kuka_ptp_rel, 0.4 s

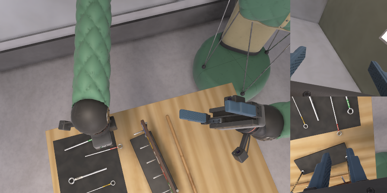R joints -54 138 45 76 120 -80 -106, 910 -448 238, 0 0 -100, -80 -59 0, 28. L joints 121 17 -119 95 -62 -56 -80, 836 -211 521, 31 -74 59, -10 59 80, 110. Torso joints 545. Camera 1020 -266 1020, -32 -13 -94, -35 94 -1

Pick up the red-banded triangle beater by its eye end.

R: PTP_REL {A1 -0.04, A2 0.03, A3 -0.04, A4 -0.02, A5 0.01, A6 0.07, A7 -0.02}
L: PTP_REL {A1 -0.06, A2 -0.05, A3 0.02, A4 -0.07, A5 -0.03, A6 0.00, A7 0.00}
SET_torso({t1 -34.9})
